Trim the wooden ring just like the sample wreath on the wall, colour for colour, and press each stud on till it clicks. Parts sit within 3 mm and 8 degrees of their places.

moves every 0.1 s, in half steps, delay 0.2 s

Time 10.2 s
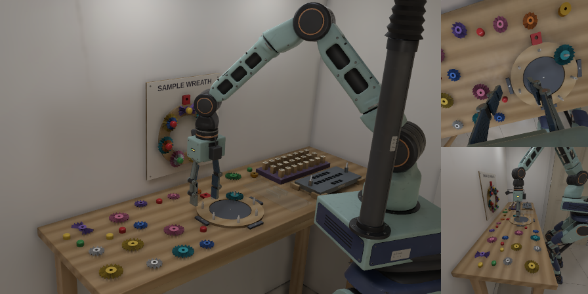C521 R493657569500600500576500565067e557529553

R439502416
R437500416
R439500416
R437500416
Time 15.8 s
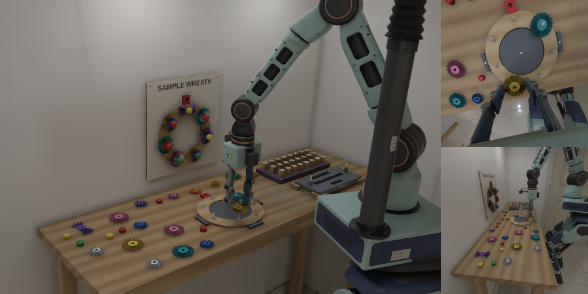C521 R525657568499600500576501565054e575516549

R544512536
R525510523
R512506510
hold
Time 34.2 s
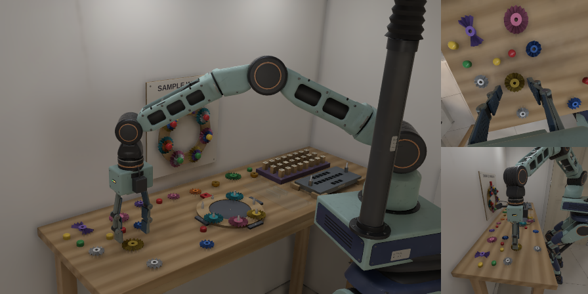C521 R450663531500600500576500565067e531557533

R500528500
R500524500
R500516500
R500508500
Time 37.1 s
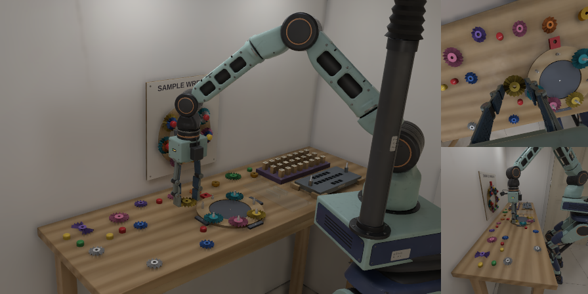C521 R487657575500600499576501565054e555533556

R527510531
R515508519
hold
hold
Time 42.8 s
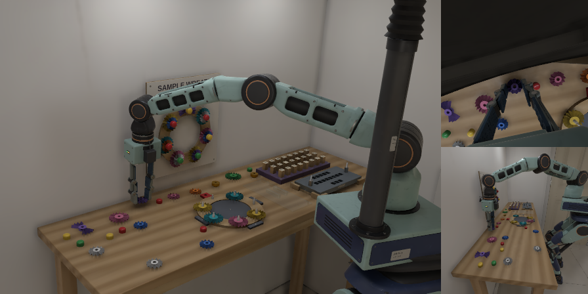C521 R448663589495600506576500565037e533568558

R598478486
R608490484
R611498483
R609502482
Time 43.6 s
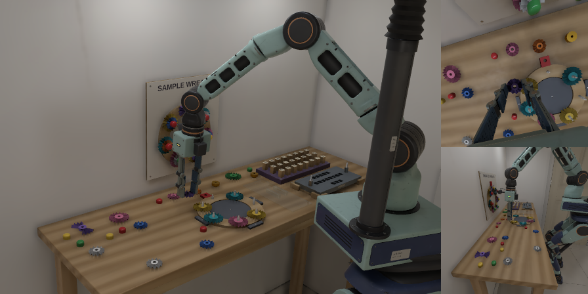C521 R489656583494600506576501565037e559529556

R610500485
R608500484
R604502486
R598506486
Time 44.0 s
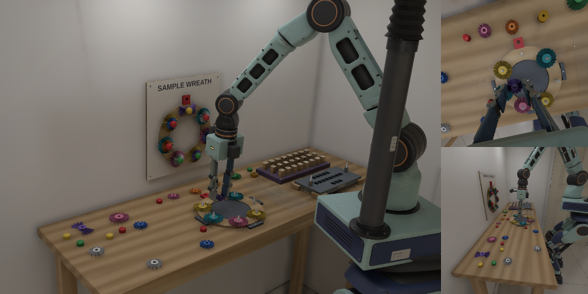C521 R513656579494600505576501565037e572519553

R583508488
R560510492
R535510496
R516506499
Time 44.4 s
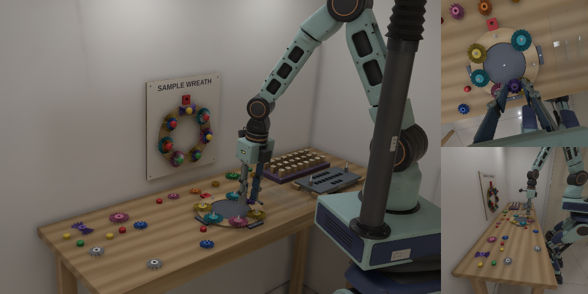C521 R533658577495600505576501565037e580515551

hold
hold
hold
R498508500
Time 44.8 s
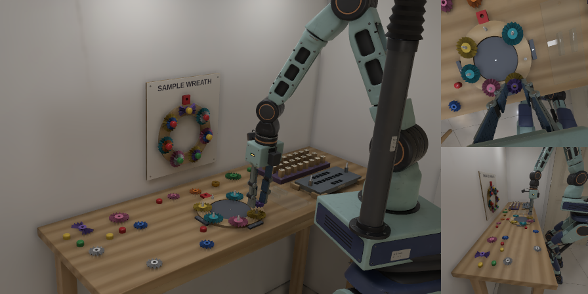C521 R536659576495600505576500565037e581514551

R498514500
R498518500
R500518500
R500520500
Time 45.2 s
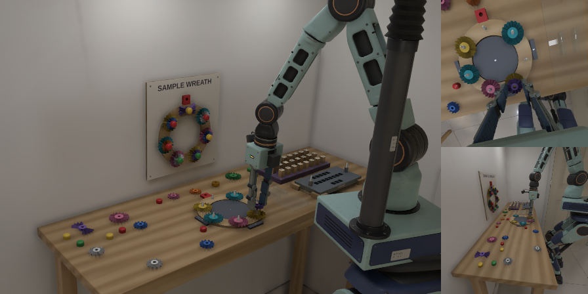C521 R536661576496600505576500565037e579516552

R500520500
R500512500
R500504500
hold
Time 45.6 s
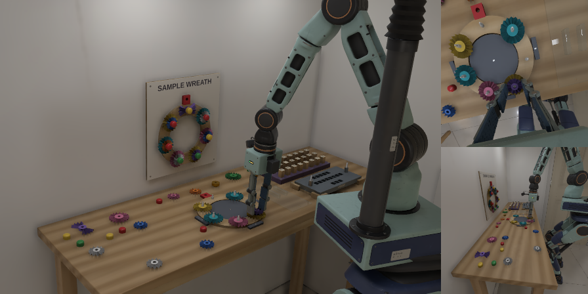C521 R536665576495600505576500565036e576518554

hold
R500500500500500500511
hold
hold
hold
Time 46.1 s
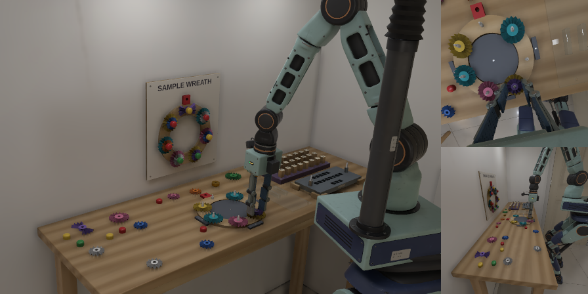C521 R536665576495600505576500565040e576518554

R500498500
R502486500
R498472498
R487466483
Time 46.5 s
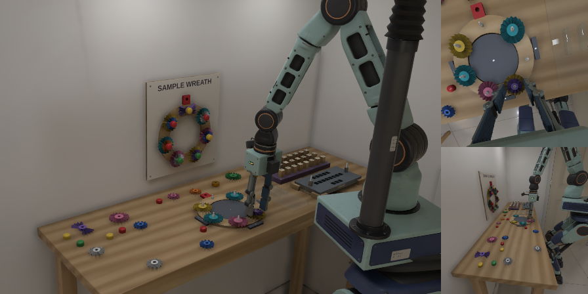C521 R536665576495600505576500565048e577517553

R471470469
R450480451
R434488436
R425494428
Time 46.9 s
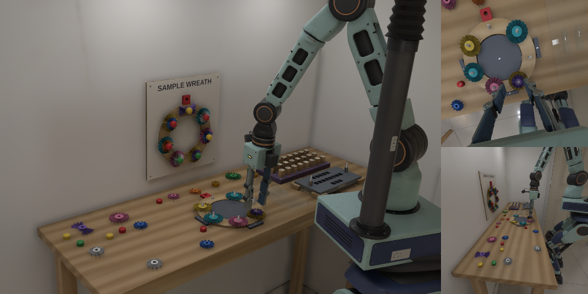C521 R532658571495600505576500565048e578515548

R425498428
R425500428498500498500
R425500428
R423500428496500499500
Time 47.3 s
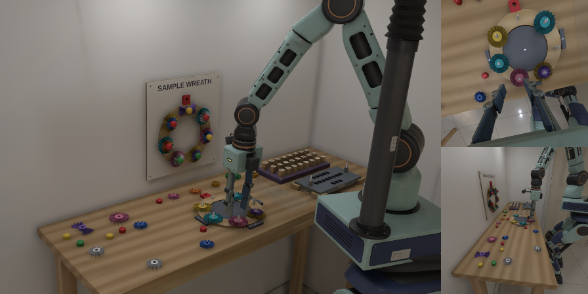C521 R516657556496600505576500565048e569517541

R425500428
R426500432498500500500
R427500430498500500500
R427502430496500499500
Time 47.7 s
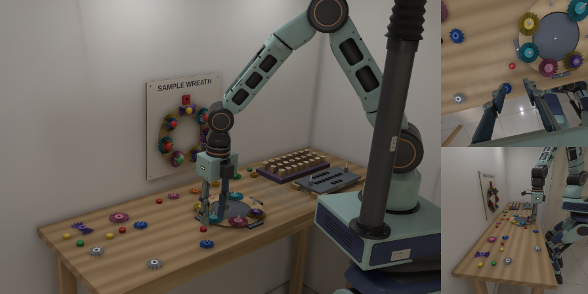C521 R499657540498600504576499565048e559523536

R425502430
R423500428
R427502429498500500500
R432514435
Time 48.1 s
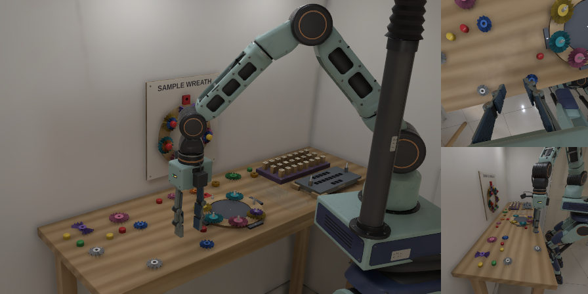C521 R483657525499600502576499565048e549531530

R442526447498500500500
R460530463
R477524478498500502500
R490514490
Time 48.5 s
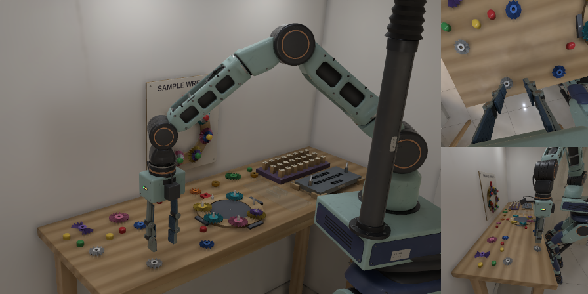C521 R469661512501600501576499565048e539542524

hold
hold
hold
hold
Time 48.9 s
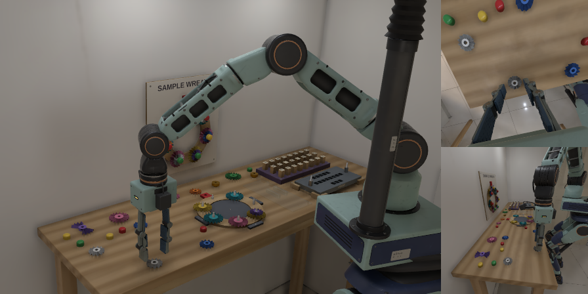C521 R467663510500600500576500565048e538543524

R500512500
R500522500
R500528500
R500524500
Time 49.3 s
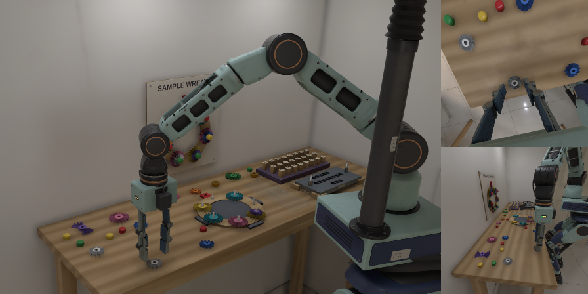C521 R467665510500600500576500565048e537544524

R500518500
hold
R500502500
R500500500500500500486
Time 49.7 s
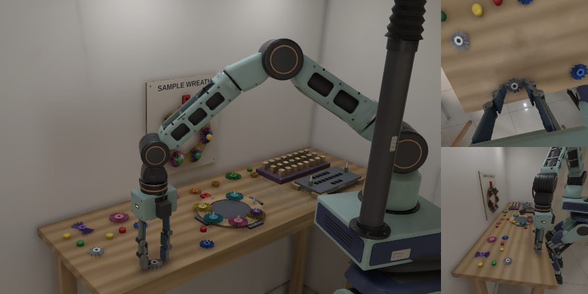C521 R467669510500600500576500565048e536546524

hold
hold
hold
R500496500
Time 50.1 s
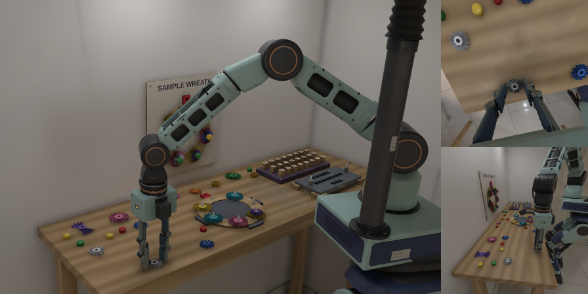C521 R467669510500600500576500565038e536546524

R500478500500500500494
R504456503
R515448517
R531452532
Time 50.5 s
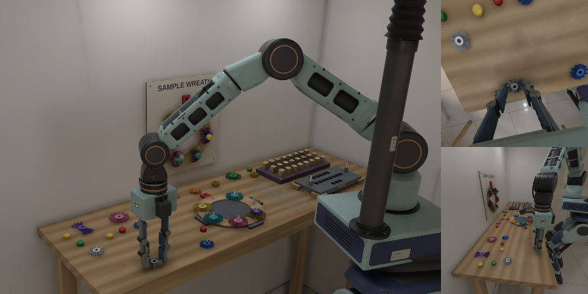C521 R467666510500600500576500565037e538544524

R552466552
R569480569
R576492576
R578496576
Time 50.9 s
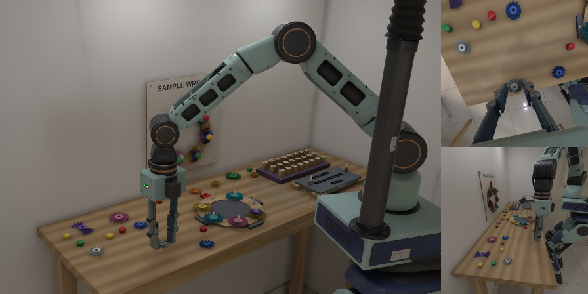C521 R476657519499600500576501565037e547533530

R578500576
R576500576
R578500578
R578500578e546476540
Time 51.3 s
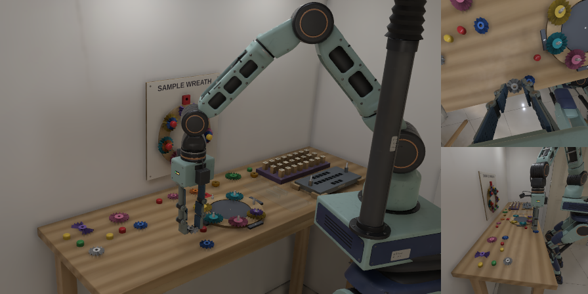C521 R493657536499600500576501565037e557524538

R576500576e546478538
R576500576e543480532
R570504567e536486527
R559510559e526492523
